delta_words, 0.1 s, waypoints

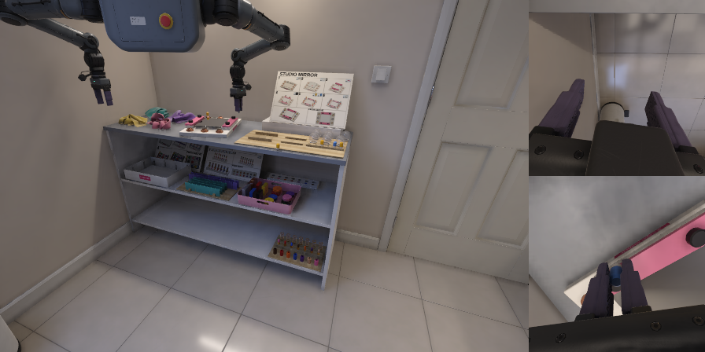R -150 303 1538, 0 100 -1, -52 -1 -85, 15. L -850 248 1394, 0 100 0, 86 0 -52, 76. Base. Camera 1239, 0 44 90, 100 -1 0

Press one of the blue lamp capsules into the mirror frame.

R left 53 away 57 ccw 1 close 15 L right 0 tipaway 0 B500500500
